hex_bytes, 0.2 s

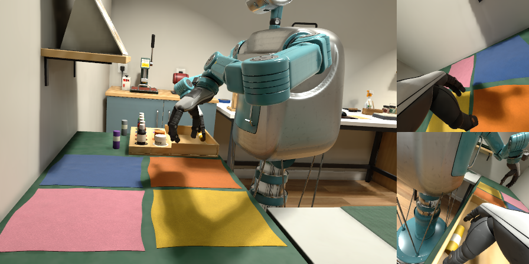R 40 291 1259, 31 95 6, 19 0 -98, 64, tips 15 -7 124, 15 100 125, 6 43 75. L -20 201 820, 0 100 0, 67 0 74, 60, tips 15 -10 124, 21 -85 125, 4 -84 125. Base. Camera 1131, 2 22 97, 100 -9 0

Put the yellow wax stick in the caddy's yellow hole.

7E07F9881800800800561800800800800800800800800800800800800800800800607800800800800800800800800800800800800
